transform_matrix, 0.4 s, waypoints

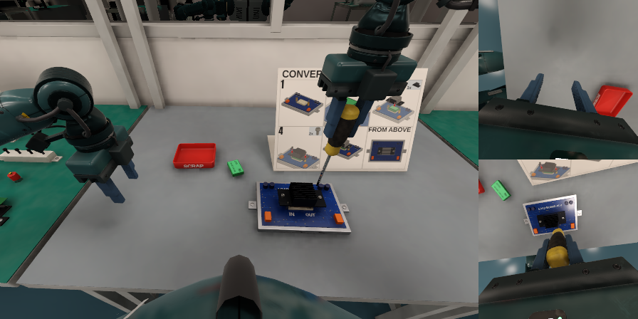R 408 -184 1048, 0 0 -100, 4 -100 0, 29. L 384 250 918, 0 -1 -100, 100 -4 0, 56. Base. Head 0 43. Camera 112 0 1249, 73 0 -68, 0 -100 0
right matrix: 0.999 0.043 -0.004 0.408 0.043 -0.999 0.001 -0.184 -0.004 -0.001 -1.000 1.048; gripper: 0.029
left matrix: 0.041 0.999 0.003 0.384 0.999 -0.041 -0.008 0.250 -0.008 0.003 -1.000 0.918; gripper: 0.056
base: 0.000 0.000 0.000
head: 0.000 0.750

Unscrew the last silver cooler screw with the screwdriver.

right matrix: 0.652 -0.758 -0.001 0.407 -0.758 -0.652 0.003 -0.203 -0.003 -0.001 -1.000 1.039; gripper: 0.000
left matrix: 0.041 0.999 0.003 0.384 0.999 -0.041 -0.008 0.250 -0.008 0.004 -1.000 0.918
